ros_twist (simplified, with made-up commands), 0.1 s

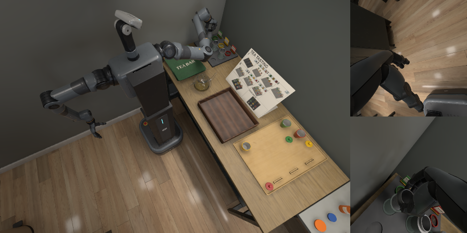R 299 -776 989, -2 -1 -100, 3 -100 1, 36, tips 16 19 123, 26 71 125, 6 73 125, -14 43 56. L 97 473 682, -15 -50 -85, 44 -80 40, 96, tips 17 13 122, 29 -106 123, 6 -107 125, -18 -107 121. Base. Camera -676 133 2000, 37 -18 -91, -52 -85 -4

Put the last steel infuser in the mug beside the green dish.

right_twist: {linear: {x: 0.000, y: 0.000, z: -0.061}, angular: {x: 0.00, y: 0.00, z: 0.00}}
right_gripper: {position: 0.022}
right_thumb: {thumb_x: 0.000, thumb_y: 0.000, thumb_z: 0.000}
right_index: {index_x: 0.000, index_y: 0.000, index_z: 0.000}
right_middle: {middle_x: 0.000, middle_y: 0.000, middle_z: 0.000}
right_ring: {ring_x: 0.000, ring_y: 0.000, ring_z: 0.000}
left_twist: {linear: {x: 0.000, y: 0.000, z: 0.000}, angular: {x: 0.00, y: 0.00, z: 0.00}}
left_gripper: {position: 0.096}
left_thumb: {thumb_x: 0.000, thumb_y: 0.000, thumb_z: 0.000}
left_index: {index_x: 0.000, index_y: 0.000, index_z: 0.000}
left_middle: {middle_x: 0.000, middle_y: 0.000, middle_z: 0.000}
left_ring: {ring_x: 0.000, ring_y: 0.000, ring_z: 0.000}
cmd_vel: {linear: {x: 0.000, y: 0.000}, angular: {z: 0.00}}
